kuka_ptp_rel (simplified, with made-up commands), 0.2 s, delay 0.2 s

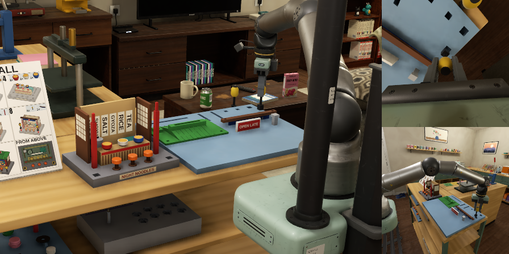R joints 33 61 20 52 -18 70 -62, 672 -288 92, 0 0 -100, 71 -70 0, 25. Torso joints 579. Base. Camera -898 950 701, 80 -49 -35, -51 -86 4

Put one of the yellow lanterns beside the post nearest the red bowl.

PTP_REL {A1 1.64, A2 -7.79, A3 2.73, A4 13.59, A5 -0.64, A6 -4.95, A7 -0.68}
GRIP(0.0)
